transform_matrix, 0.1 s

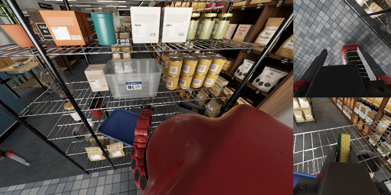R 495 -619 110, 35 -83 -43, -93 -38 -3, 28. L 655 169 247, 0 0 -100, 0 -100 0, 80. Camera 136 -69 747, 47 -63 -62, -80 -60 0
right matrix: 0.138 -0.925 0.353 0.495 -0.410 -0.378 -0.830 -0.619 0.901 -0.030 -0.432 0.110; gripper: 0.028
left matrix: 1.000 0.000 -0.003 0.655 0.000 -1.000 -0.001 0.169 -0.003 0.001 -1.000 0.247; gripper: 0.080

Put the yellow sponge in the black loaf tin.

right matrix: 0.160 -0.894 0.419 0.451 -0.387 -0.447 -0.806 -0.663 0.908 -0.034 -0.418 0.118; gripper: 0.026
left matrix: 1.000 0.000 -0.001 0.655 0.000 -1.000 0.000 0.169 -0.001 0.000 -1.000 0.247
